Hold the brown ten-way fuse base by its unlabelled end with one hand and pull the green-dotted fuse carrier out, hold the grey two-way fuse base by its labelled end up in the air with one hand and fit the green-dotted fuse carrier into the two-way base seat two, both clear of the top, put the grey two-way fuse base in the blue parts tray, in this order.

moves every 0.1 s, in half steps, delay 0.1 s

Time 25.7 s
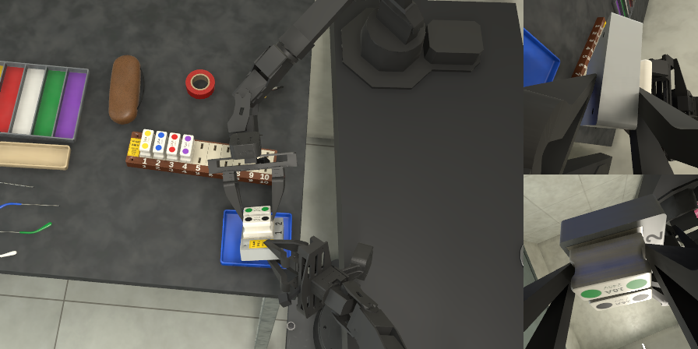C566 R514783351509541409597477500049 L519780340434537566497411546023

R531512486505496508500
R525514488504492498500
R523514488503488492500
hold
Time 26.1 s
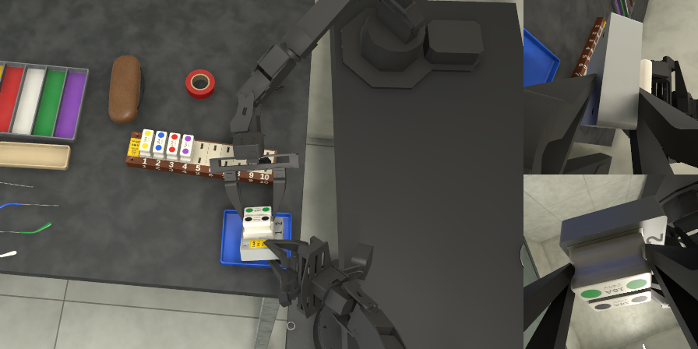C566 R514783351507542409598480498049 L519780340434537566497411546023

R529512486502490498500
R533508484502494502500
R533508484502494504500
hold
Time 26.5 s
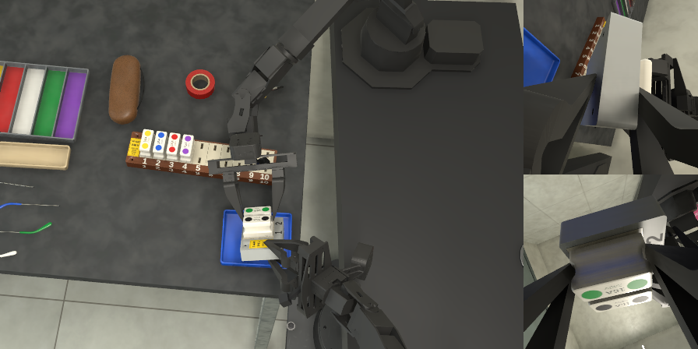C566 R514783350509541409597478500049 L519780340434537566497411546023

R533508484
hold
R531506484 L499402514
R523496488502494502500 L499414518513500509500
R513486491498496504500 L496430522504500502500
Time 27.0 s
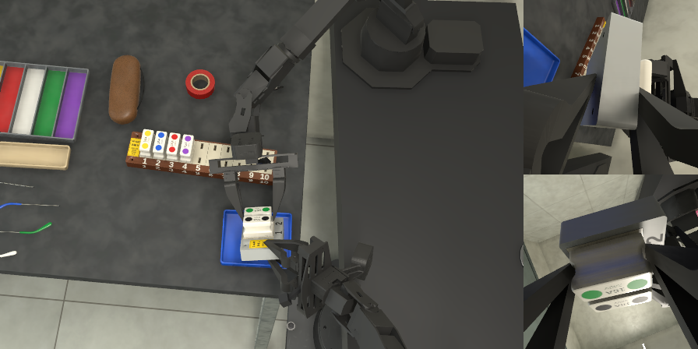C566 R514783350508541409598478499049 L519780340434537566497411546023

R502470494496498504500 L495444518494496498500
R496456496492500503500 L493458512489494491500
R492450495490500505500 L496468506491492491500
R490444495490502505500 L494476500495492492500
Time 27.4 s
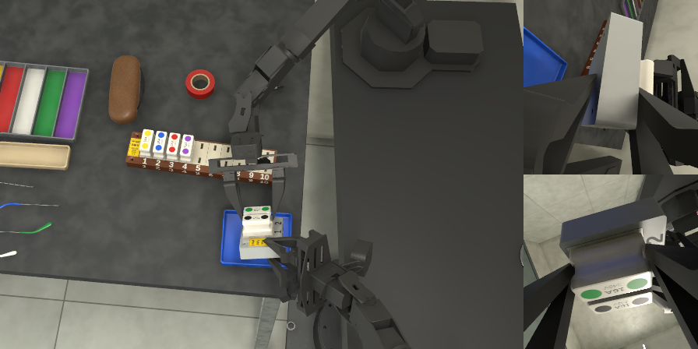C566 R514783351508541409598478498049 L518780341434544562495416555023

R486440497 L494486496498492494500
R484440497487504507500 L493492491498494496500
L493492491
R484440497
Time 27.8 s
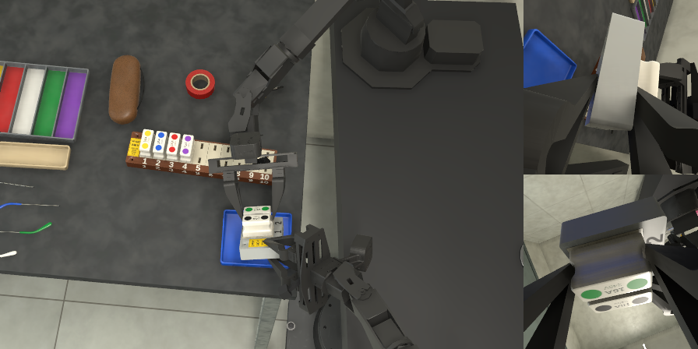C566 R514783351508541409598478499049 L519780340435550557490420559022

hold
R484440499
R486440497 L492492493502496500529
R490440495487502507500 L494490496502498500500
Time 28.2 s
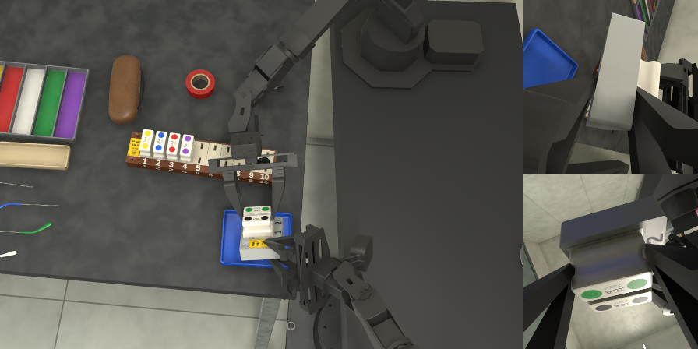C566 R514783351508541409598478499049 L519780340435550557490420559021

R499440492489500507500 L496488500
R503442490489498509500 L500480500504500502500
L506472498506502504500
L519460489
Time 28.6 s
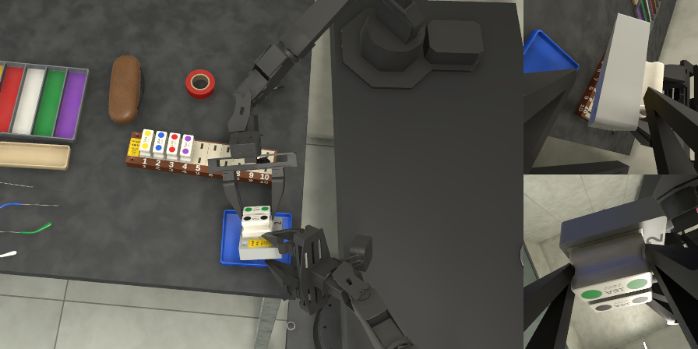C566 R513782351508541409597478498049 L518780340435551556489420559050

R503446490491498507500 L534448474
R500468494500498506500 L551436462
R498496498514498505500 L562434450508504503516
R499532510534498506500 L566434443512506503500
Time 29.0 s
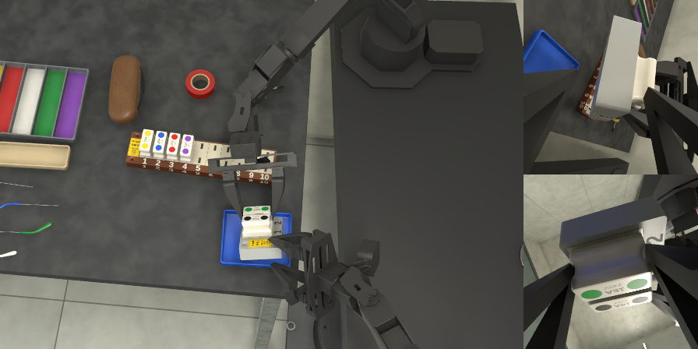C566 R513783351508541409597478498049 L522777336435550557490420559050

R499562520553498510500 L569436437514510503500
R500586528567498517500 L571436433516512505500
R496588528571500523500 L571436431516512505500
R494576524562500527500 L567440435516512505500
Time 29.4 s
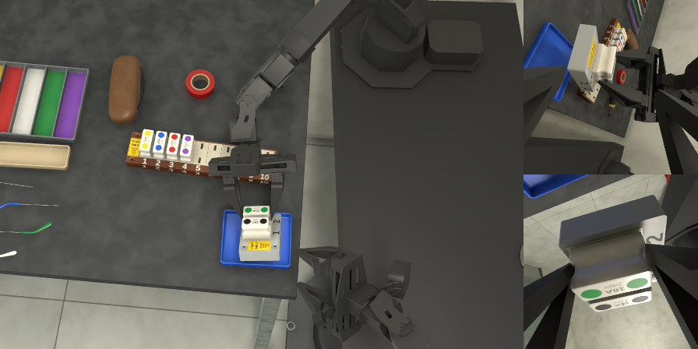C566 R514795355508565424597479492049 L532769327437547562493417556066

R493556518548498528500 L556450444514510505500
R489524507528498522500 L539464461512508503500
R488500497
hold
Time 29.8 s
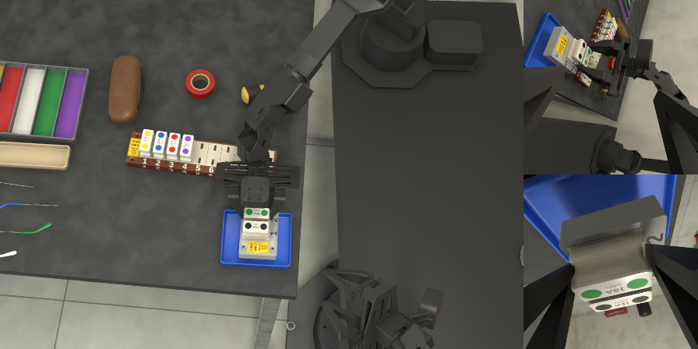C566 R515809360500586449599492488049 L541762318439541568497414550066

hold
hold
hold
R497486488496500504500
R501500490
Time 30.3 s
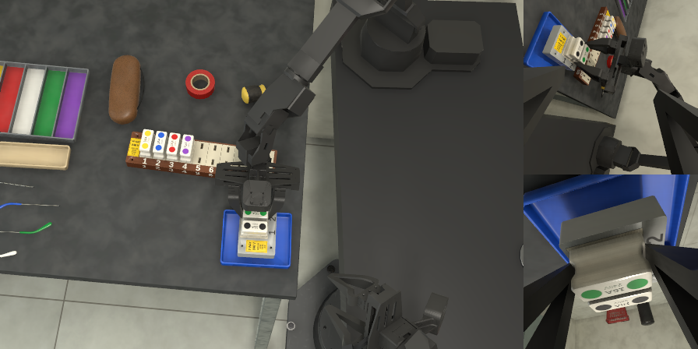C566 R514811361499588452599495488049 L542762317439541568498413550066

R501514492
R502526494498498502500
R500526496500498502500
R500522496
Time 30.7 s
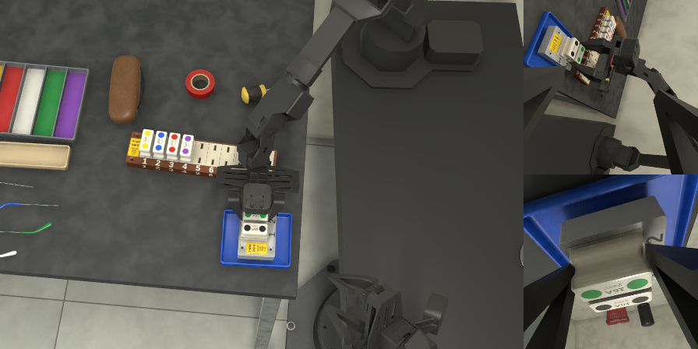C566 R514815362499588452599495488049 L542762317440541568498413550066

R500514494
R500508494498500502500
R501500492
hold
